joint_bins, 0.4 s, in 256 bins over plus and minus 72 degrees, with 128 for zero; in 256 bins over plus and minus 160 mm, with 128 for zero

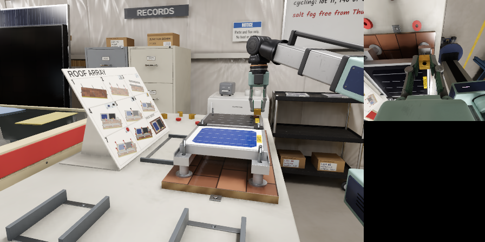R joints -41 106 93 93 0 -108 -135, 511 401 995, -3 -3 -100, -7 -100 3, 25. Torso joints 557. Base. Camera -477 494 1157, 96 19 -22, 20 -98 0

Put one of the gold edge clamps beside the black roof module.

128 127 123 123 128 133 128 41 128 128 128 128
